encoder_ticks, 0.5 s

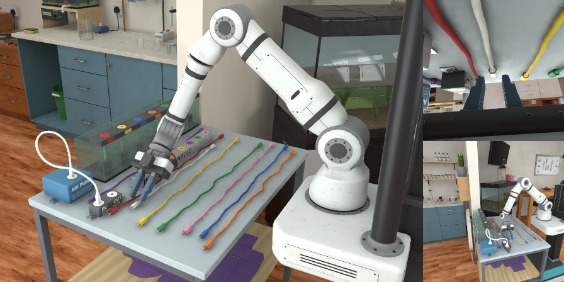R joints -3 42 110 72 53 32, 612 199 32, -1 76 -65, -100 -1 0, 26. Torso joints 492. Camera -60 984 671, 44 -79 -42, -87 -50 2
2009,2529,3300,2873,2647,2410,26,492

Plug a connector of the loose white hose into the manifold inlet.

1997,2549,3296,2898,2631,2385,26,492
